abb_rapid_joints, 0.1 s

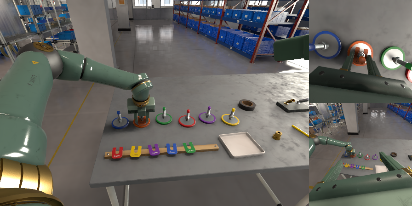R joints 112 25 -52 119 -125 80 8, 438 54 449, 44 81 -38, 90 -41 15, 110. L joints -47 115 36 95 -115 71 62, 525 492 29, 15 21 -97, 79 -61 -1, 37. Torso joints 226. Camera 179 63 479, 59 59 -55, 71 -71 0
T_ROB_R: MoveAbsJ [112.3,25.1,-51.6,118.8,-125.1,80.3,7.8], vmax, fine, tool0;
T_ROB_R: g_MoveTo 110.0;
T_ROB_L: MoveAbsJ [-47.2,114.9,36.2,94.9,-115.2,70.7,62.1], vmax, fine, tool0;
T_ROB_L: g_MoveTo 37.1;
Set_torso [226.3];

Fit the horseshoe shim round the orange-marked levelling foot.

T_ROB_L: MoveAbsJ [-47.9,115.3,36.3,93.5,-114.4,70.0,61.3], vmax, fine, tool0;
T_ROB_L: g_MoveTo 27.3;
